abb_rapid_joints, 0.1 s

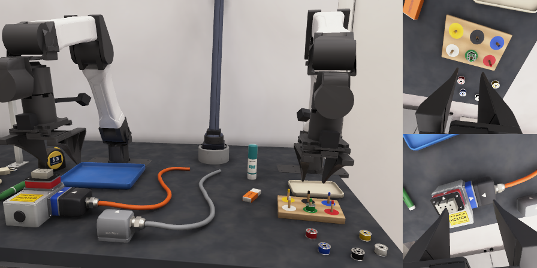R joints 0 26 73 82 88 3, 398 -294 117, -3 3 -100, 7 100 3, 75. L joints 9 18 90 70 88 8, 369 236 90, 1 -4 -100, 2 100 -4, 38. Camera 1026 85 327, -97 -12 -23, -12 99 0
T_ROB_R: MoveAbsJ [-0.3,26.3,73.3,82.0,88.3,3.5], vmax, fine, tool0;
T_ROB_R: g_MoveTo 75.0;
T_ROB_L: MoveAbsJ [9.4,18.2,90.3,70.4,87.9,8.4], vmax, fine, tool0;
T_ROB_L: g_MoveTo 38.2;

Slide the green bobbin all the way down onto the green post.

T_ROB_L: MoveAbsJ [9.4,17.9,87.9,73.3,87.9,8.4], vmax, fine, tool0;
